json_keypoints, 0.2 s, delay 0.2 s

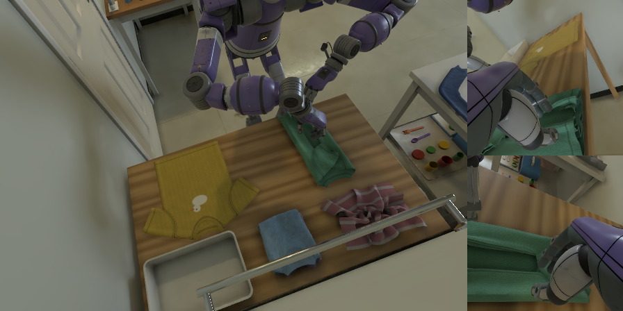R 521 -31 100, -6 -16 -99, 38 91 -17, 24, tips 15 27 124, 21 66 126, 4 66 126, -12 67 122. L 374 49 76, 10 -24 -97, -38 89 -26, 24, tips 15 -27 124, 21 -66 125, 4 -67 125, -12 -67 122. Base. Camera 966 -359 872, -50 6 -86, 31 94 -11
{"right": {"points": [527.4, -12.3, 218.3, 512.2, -51.1, 103.6, 528.9, -11.0, 96.3], "thumb": [15.0, 27.2, 124.5], "index": [21.1, 66.2, 125.6], "middle": [3.7, 66.4, 125.5], "ring": [-12.4, 67.0, 121.7]}, "left": {"points": [361.5, 78.2, 191.7, 365.6, 68.9, 70.1, 382.4, 29.9, 81.6], "thumb": [14.6, -27.4, 124.1], "index": [20.9, -66.4, 125.2], "middle": [4.3, -66.5, 124.9], "ring": [-12.5, -67.0, 121.9]}, "base": [0.0, 0.0, 0.000]}

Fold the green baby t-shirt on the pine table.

{"right": {"points": [461.0, -52.9, 216.8, 444.2, -79.4, 98.9, 468.3, -43.0, 95.4], "thumb": [15.1, 27.0, 124.5], "index": [21.0, 66.2, 125.6], "middle": [3.7, 66.5, 125.5], "ring": [-12.4, 67.1, 121.7]}, "left": {"points": [367.6, 74.0, 195.1, 364.1, 79.0, 73.3, 388.1, 42.8, 79.0], "thumb": [14.7, -27.2, 124.2]}}
